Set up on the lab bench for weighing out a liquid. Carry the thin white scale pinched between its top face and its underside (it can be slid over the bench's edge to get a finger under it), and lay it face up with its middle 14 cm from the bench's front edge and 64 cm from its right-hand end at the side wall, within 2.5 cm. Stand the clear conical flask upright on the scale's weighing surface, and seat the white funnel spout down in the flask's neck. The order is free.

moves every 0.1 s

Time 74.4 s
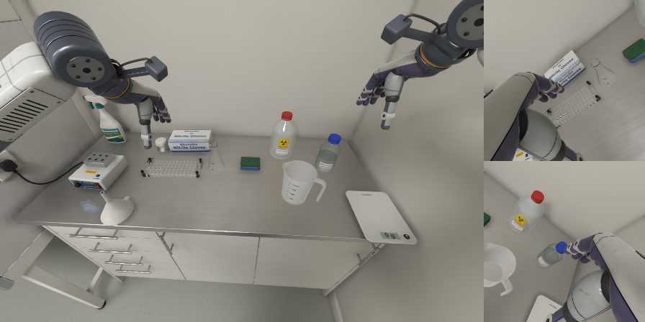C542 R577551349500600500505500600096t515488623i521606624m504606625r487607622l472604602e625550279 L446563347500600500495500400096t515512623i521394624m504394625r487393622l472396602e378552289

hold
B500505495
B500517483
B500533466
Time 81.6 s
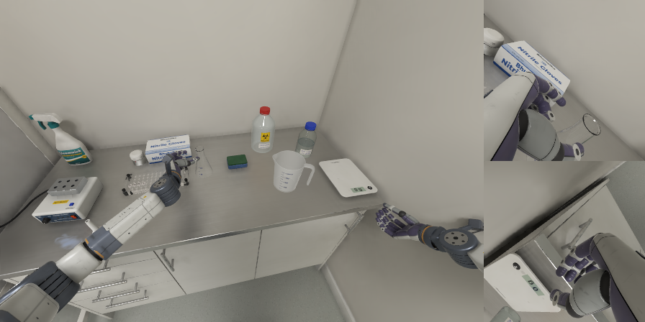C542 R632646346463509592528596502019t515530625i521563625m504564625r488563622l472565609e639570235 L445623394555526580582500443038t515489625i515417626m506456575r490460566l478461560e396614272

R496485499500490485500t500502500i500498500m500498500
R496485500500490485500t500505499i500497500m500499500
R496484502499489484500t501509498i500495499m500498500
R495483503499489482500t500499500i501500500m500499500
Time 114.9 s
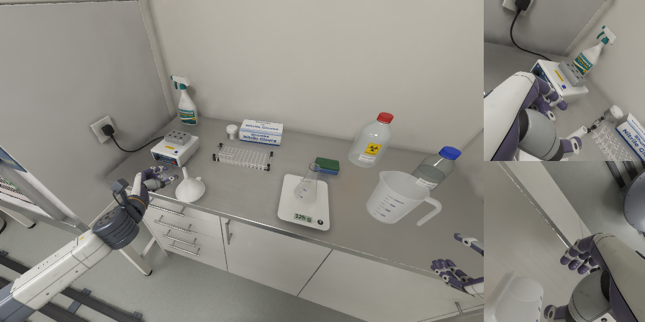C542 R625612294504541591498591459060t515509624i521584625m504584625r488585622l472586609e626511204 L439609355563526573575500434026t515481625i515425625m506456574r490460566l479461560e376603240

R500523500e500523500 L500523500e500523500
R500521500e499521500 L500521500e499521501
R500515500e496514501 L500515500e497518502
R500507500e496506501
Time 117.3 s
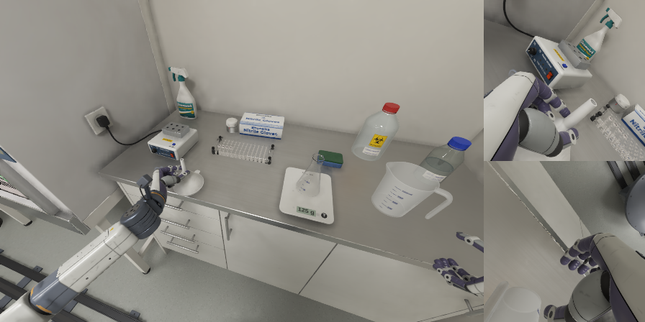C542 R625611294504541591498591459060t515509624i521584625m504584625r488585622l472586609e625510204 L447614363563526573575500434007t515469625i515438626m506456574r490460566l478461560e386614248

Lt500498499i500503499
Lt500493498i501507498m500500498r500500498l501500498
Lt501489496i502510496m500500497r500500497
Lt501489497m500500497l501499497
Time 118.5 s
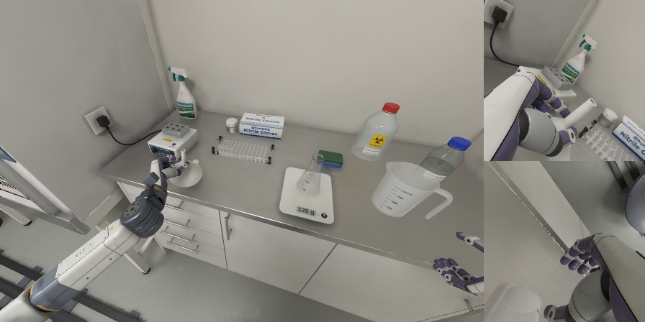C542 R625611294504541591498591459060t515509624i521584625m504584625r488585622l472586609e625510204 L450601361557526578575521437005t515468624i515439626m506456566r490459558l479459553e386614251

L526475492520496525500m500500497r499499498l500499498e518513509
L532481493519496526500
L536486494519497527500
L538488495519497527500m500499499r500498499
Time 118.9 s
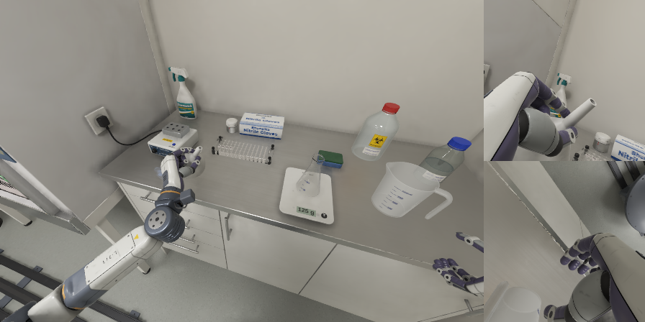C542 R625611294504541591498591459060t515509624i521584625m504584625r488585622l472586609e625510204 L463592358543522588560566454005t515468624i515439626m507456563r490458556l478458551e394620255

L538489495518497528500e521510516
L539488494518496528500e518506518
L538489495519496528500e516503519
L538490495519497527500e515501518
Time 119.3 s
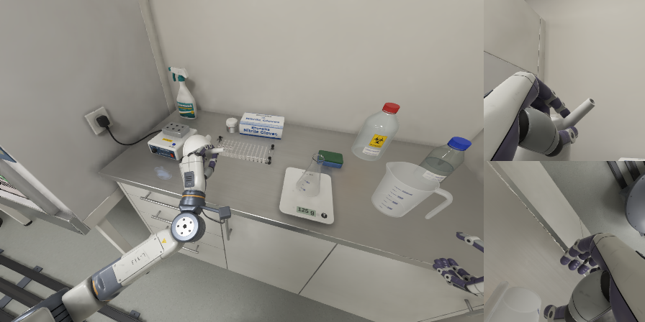C542 R625611294504541591498591459060t515509624i521584625m504584625r488585622l472586609e625510204 L478587356530513594531593477006t515468624i515439626m507455562r490457556l478458551e402623261

L538490495518497527500e513499519
L538489495518497527500
L538490496518497527500
L541491497517497528500
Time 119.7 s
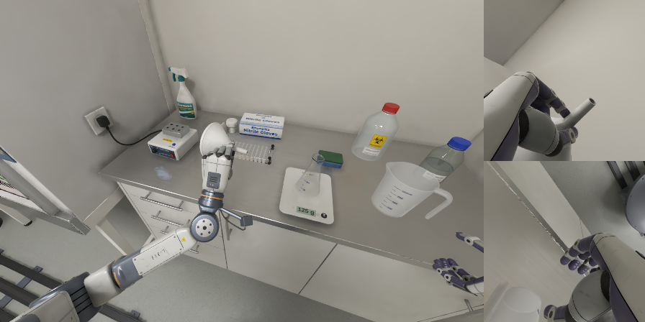C542 R625611294504541591498591459060t515509624i521584625m504584625r488585622l472586609e625510204 L493583355523499597494600502006t515468624i515439626m507455562r490457556l478458551e407622269

L545492499515497528500
L550493500514497529500
L554494501514497530500
L555494502514497530500
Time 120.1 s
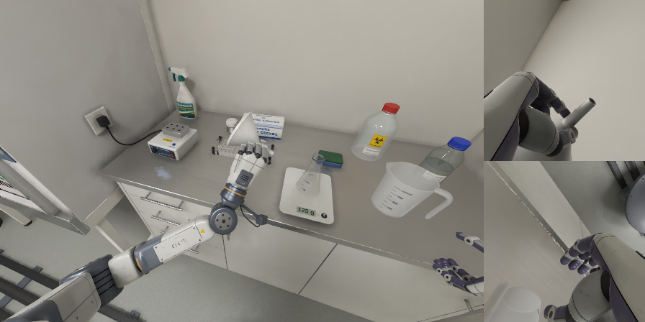C542 R625611294504541591498591459060t515509624i521584625m504584625r488585622l472586609e625510204 L514580355520489597454587520006t516468624i515439626m507455562r490457556l478458551e416621279

L554494502513497530500e528493524
L555495502512497530500e531493523
L555495501513497530500e533492522
L555495501513497530500e533486525
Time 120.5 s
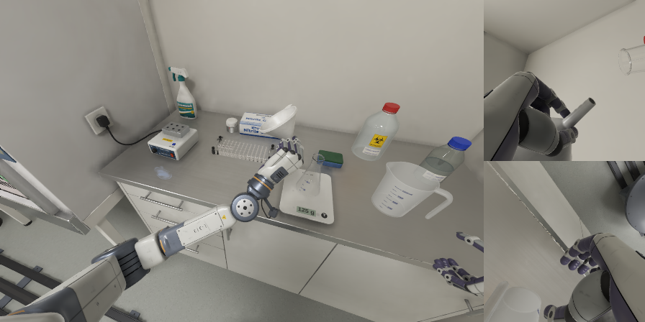C542 R625611294504541591498591459060t515509624i521584625m504584625r488585622l472586609e625510204 L536577356522480595423556530006t515468624i515439626m507455562r490457556l478458551e429618288

L553495501512496530500e527473533
L548496500512497530500e520458542
L540501499511497530500e512448545
L528504498508497526500e508449538
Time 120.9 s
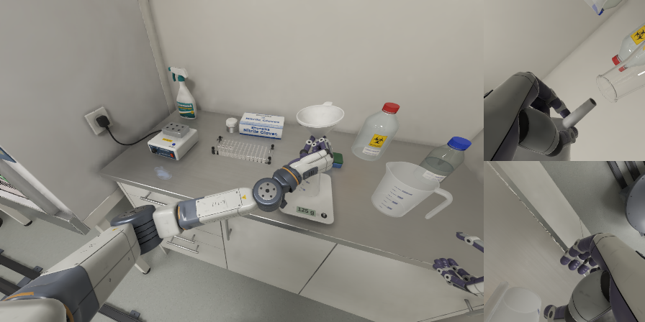C542 R625611294504541591498591459060t515509624i521584625m504584625r488585622l472586609e625510204 L554576355527474593406515531006t515468624i515439626m507455562r490457556l478458551e437604303

L516505498505497519500e505459526
L508503498503498512500e502474515
hold
hold
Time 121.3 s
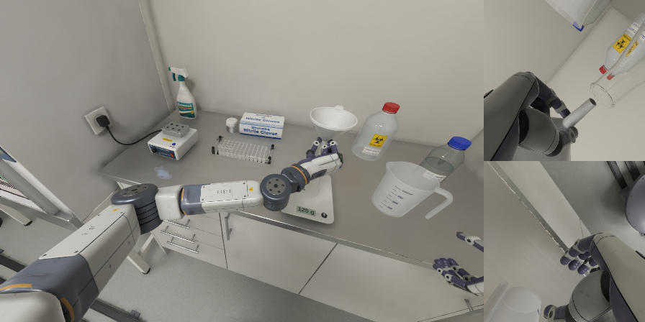C542 R625611294504541591498591459060t515509624i521584625m504584625r488585622l472586609e625510204 L558577355528474592404500529006t515468624i515439626m507455562r490457556l478458551e439592310

hold
L500504500
L501508501
L502515501
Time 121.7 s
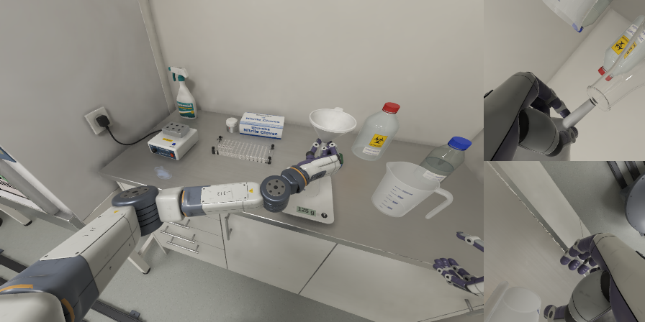C542 R625611294504541591498591459060t515509624i521584625m504584625r488585622l472586609e625510204 L558579355528474592404500529006t515468624i515439626m507455562r490457556l478458551e439594309

L501519501
L500523501
L500521500
L500517500
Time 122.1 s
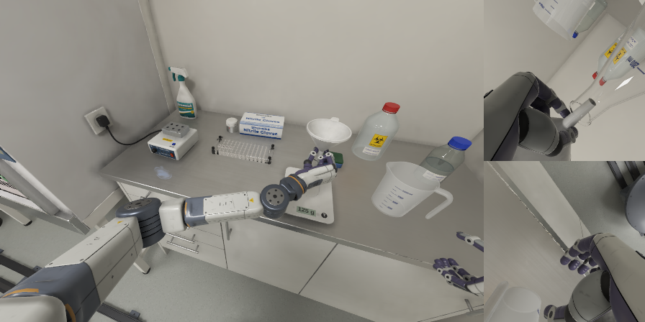C542 R625611294504541591498591459060t515509624i521584625m504584625r488585622l472586609e625510204 L558587355528474592404500529006t515468624i515439626m507455562r490457556l478458551e440600305

L500512500
L500506500
Lt500493498i501509497
Lt500498499i500503499
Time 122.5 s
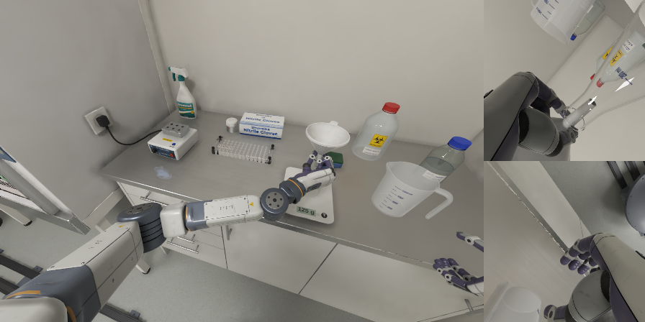C542 R625611294504541591498591459060t515509624i521584625m504584625r488585622l472586609e625510204 L558590355528474592404500529006t515468624i515440626m507455562r490457556l478458551e440603304

Lt500501500i500499500
L500500500t500503500i499496500
Lt500504500i499495500
Lt500517500i500482499m500501505r500502504l501502502
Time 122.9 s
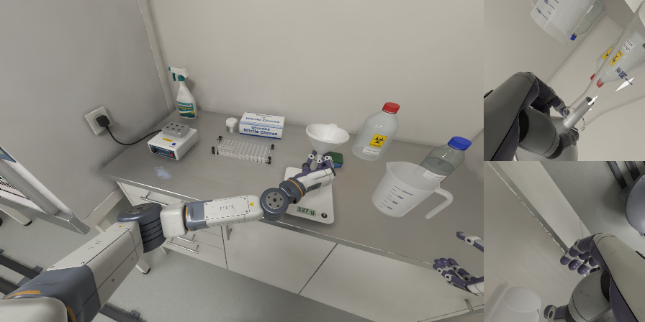C542 R625611294504541591498591459060t515509624i521584625m504584625r488585622l472586609e625510204 L558590355528474592404500529013t515472624i515435626m507455563r490457556l478458551e440603304

Lt500527500i500474499m500501504l500502505
Lt500529500i500471500m500501508r500502507l500501504
Lm500501507r500500504l500501503
Lm500500506r500500502
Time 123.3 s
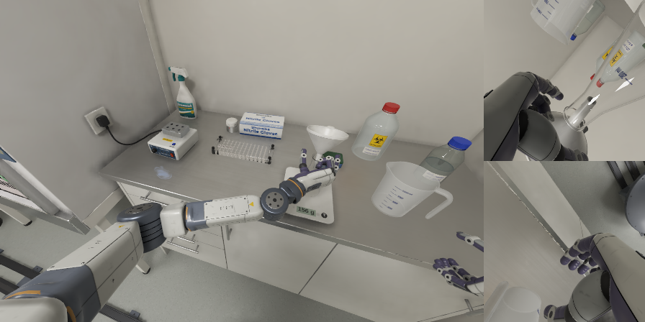C542 R625611294504541591498591459060t515509624i521584625m504584625r488585622l472586609e625510204 L558590355528474592404500529058t515502624i515403626m507457572r490459562l478461556e440603304

Lr500500502l500500502
Lm500500502l501500502
Lr500500502
L498500496r500500502l501500502
L496500490e494498501
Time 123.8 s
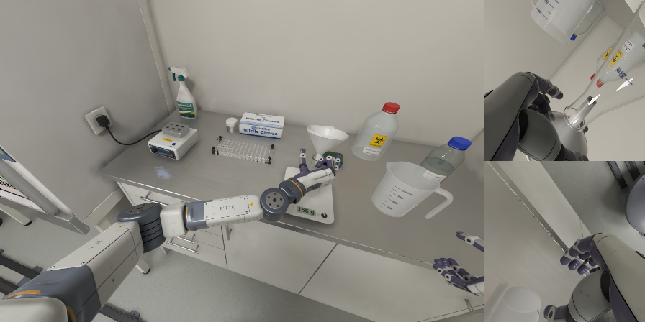C542 R625611294504541591498591459060t515509624i521584625m504584625r488585622l472586609e625510204 L558590355528474592404500529059t515504624i515403626m507457574r490459565l479461558e440603304

L493500480r500501501
L489499472r500501501
L482496466
L475492466
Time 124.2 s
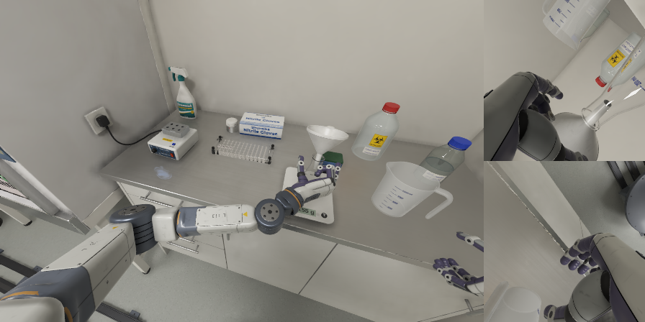C542 R625611294504541591498591459060t515509624i521584625m504584625r488585622l472586609e625510204 L553589345528474592404500529059t515504624i515403626m507457574r490460566l479461559e435603303

L470488471
L468487477e469492498
L474489484
L482492490
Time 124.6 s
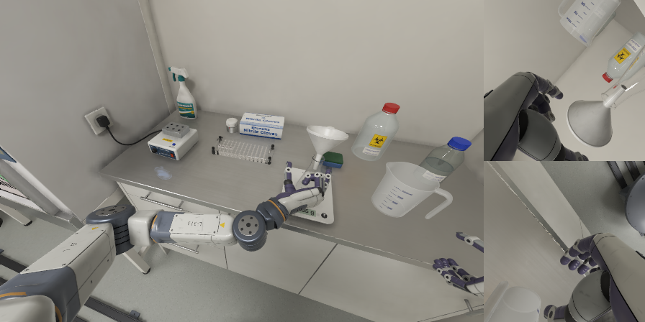C542 R625611294504541591498591459060t515509624i521584625m504584625r488585622l472586609e625510204 L542585335528474592404500529059t515504624i515403626m507457574r490460566l479461559e423601302

L491496496
L497498499
hold
hold
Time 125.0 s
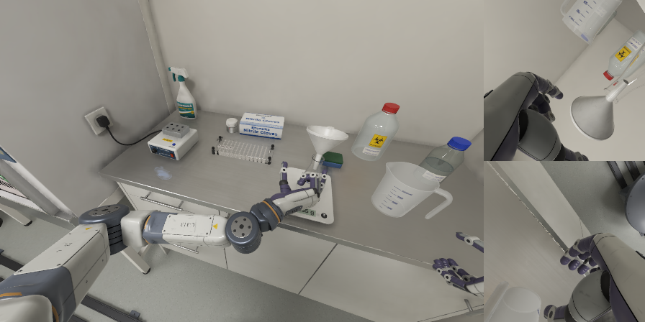C542 R625611294504541591498591459060t515509624i521584625m504584625r488585622l472586609e625510204 L539584333528474592404500529059t515504624i515403626m507457574r490460566l479461559e421601301

L508501505497500501500t500488500i501511500
L517501512493500502500
L529502521488500504500t500494500i500509499
L537503528484500505500t500495500i500502500m500500499r500500499
